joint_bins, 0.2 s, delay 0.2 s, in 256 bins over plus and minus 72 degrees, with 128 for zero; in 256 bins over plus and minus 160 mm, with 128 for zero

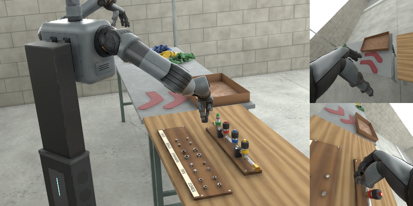R joints -6 68 -29 111 40 -34 22, 483 -348 124, 0 -1 -100, 95 32 -1, 23, tips 17 25 124, 25 64 125, 6 65 125, -14 43 56. L joints 48 66 -19 123 63 -98 51, 560 229 531, 0 0 -100, -100 0 0, 96, tips 17 13 122, 29 -106 123, 6 -107 125, -18 -107 121. Torso joints 874. Base. Camera -1036 -1279 841, 73 59 -34, 61 -79 -7

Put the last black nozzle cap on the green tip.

142 126 127 115 167 113 77 21 128 128 128 128 128 128 128 128 128 128 128 128 128 128 128 128 128 128 128 255 128 128 128 128 128 128 128 128 128 128 128 128 128 128 128 128
